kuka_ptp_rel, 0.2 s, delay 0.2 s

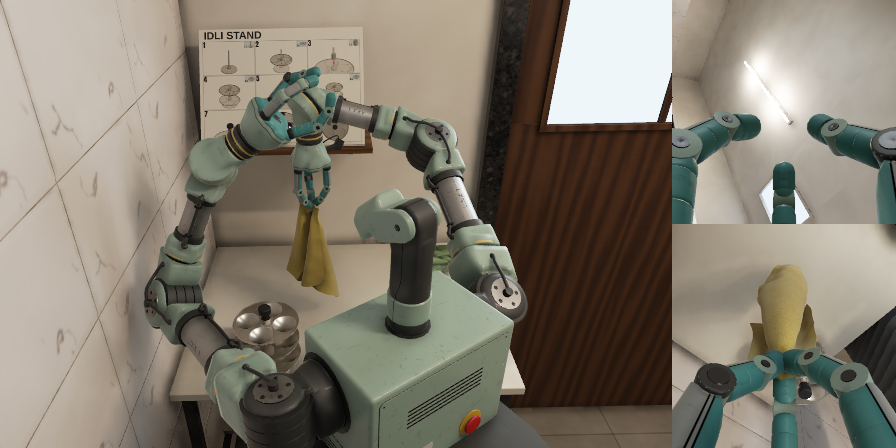R joints 122 23 -97 71 -112 132 22, 533 -144 357, -1 0 -100, -94 34 1, 0, tips 0 -6 147, 6 2 146, -9 6 147. L joints 83 6 -25 104 -44 37 28, 308 -30 703, -48 -64 60, 87 -28 40, 40, tips 0 28 146, 24 -14 147, -24 -14 146. Torso joints 309. Base. Camera -438 430 959, 72 -47 -51, -56 -83 -2

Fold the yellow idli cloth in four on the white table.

R: PTP_REL {A1 0.14, A2 1.28, A3 0.30, A4 1.33, A5 0.07, A6 -0.12, A7 0.30}
R: GRIP(5.4)
L: PTP_REL {A1 0.55, A2 -0.53, A3 -0.84, A4 0.12, A5 -0.32, A6 -0.91, A7 0.37}
L: GRIP(40.3)
SET_base({forward -10.6, left -20.6, turn_left -2.72})
